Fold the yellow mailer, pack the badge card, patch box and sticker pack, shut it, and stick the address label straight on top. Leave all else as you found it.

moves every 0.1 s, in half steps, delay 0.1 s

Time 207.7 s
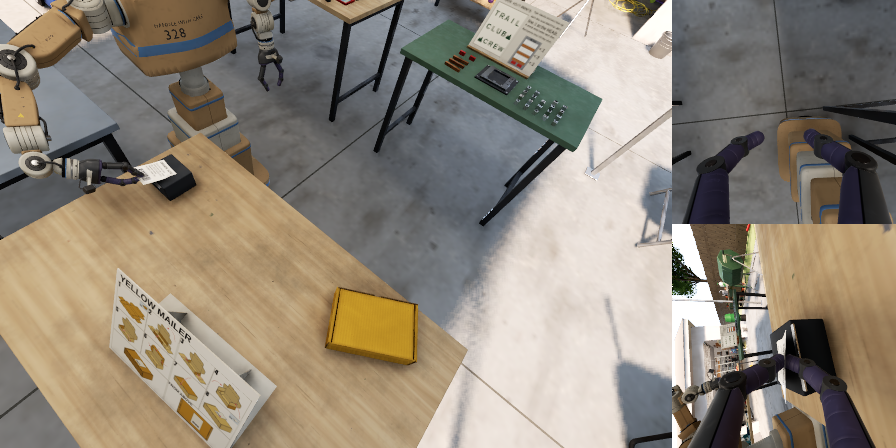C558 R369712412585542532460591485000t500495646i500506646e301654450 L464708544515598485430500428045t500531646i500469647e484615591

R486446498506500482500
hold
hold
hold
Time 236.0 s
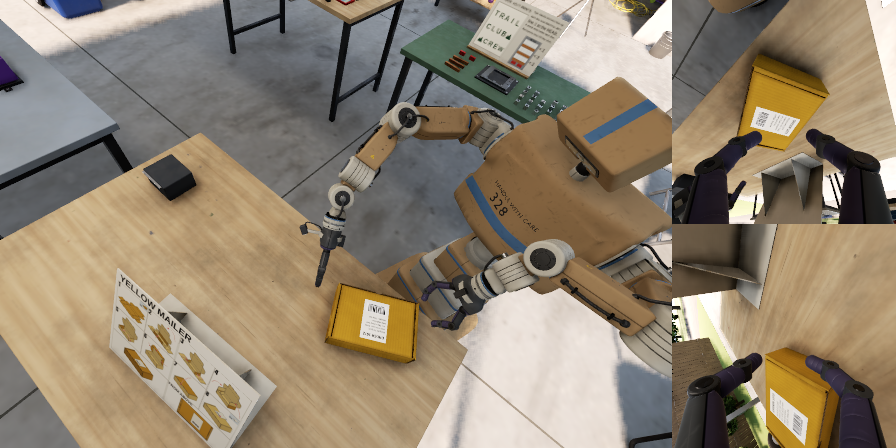C558 R518705329485571431515571569050t500467646i500533647e567638419 L590690304459591491521500402051t500534646i500466647e653611273

hold
hold
hold
hold
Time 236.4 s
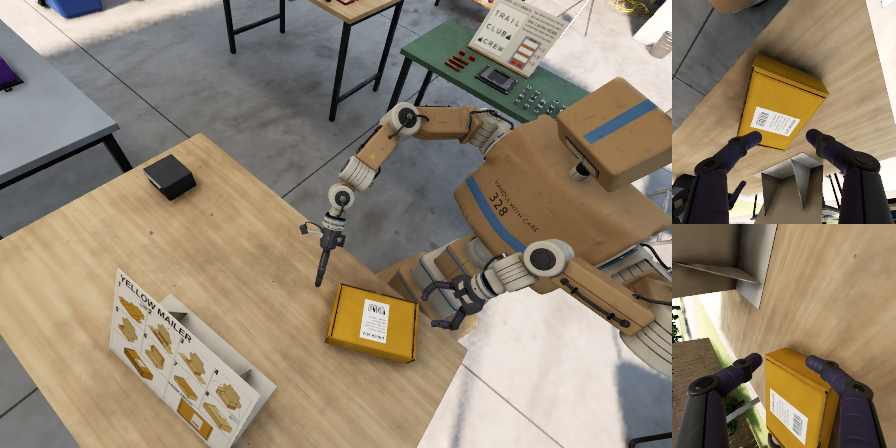C558 R518705329485571431515571569050t500467646i500533647e567638419 L590690304459591491521500402051t500534646i500466647e653611273

hold
hold
hold
hold
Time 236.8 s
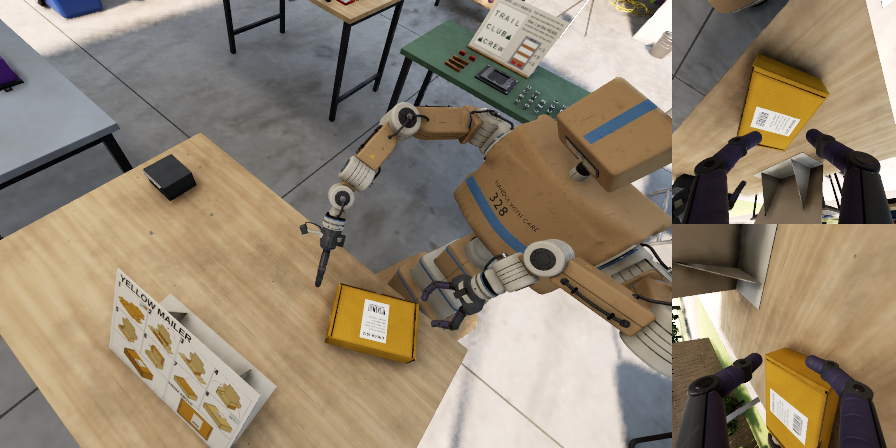C558 R518705329485571431515571569050t500467646i500533647e567638419 L590690304459591491521500402051t500534646i500466647e653611273

done
